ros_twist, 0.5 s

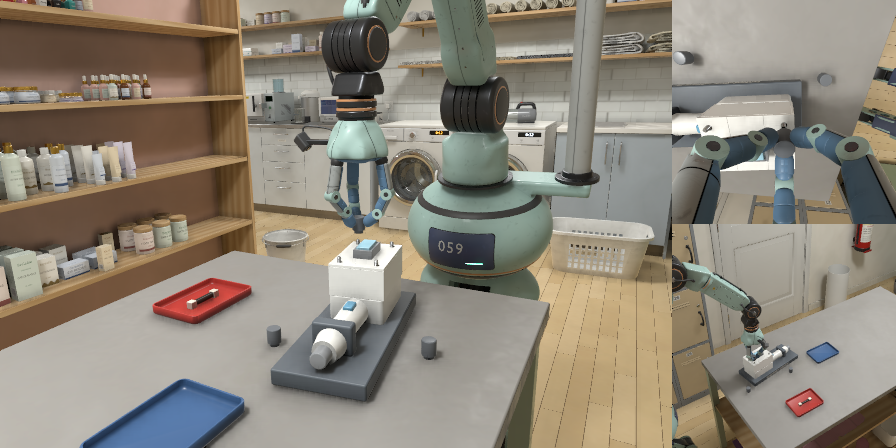R 431 -59 950, 0 0 -100, -91 40 0, 14, tips 0 -14 145, 13 7 146, -13 8 145. Base. Camera 1120 284 1145, -84 -47 -26, -48 88 -3

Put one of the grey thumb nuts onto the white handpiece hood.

twist: {linear: {x: 0.000, y: 0.000, z: -0.032}, angular: {x: 0.00, y: 0.00, z: 0.00}}
gripper: {position: 0.000}
thumb: {thumb_x: 0.000, thumb_y: 0.000, thumb_z: 0.000}
index: {index_x: 0.000, index_y: 0.000, index_z: 0.000}
middle: {middle_x: 0.000, middle_y: 0.000, middle_z: 0.000}
cmd_vel: {linear: {x: 0.000, y: 0.000}, angular: {z: 0.000}}
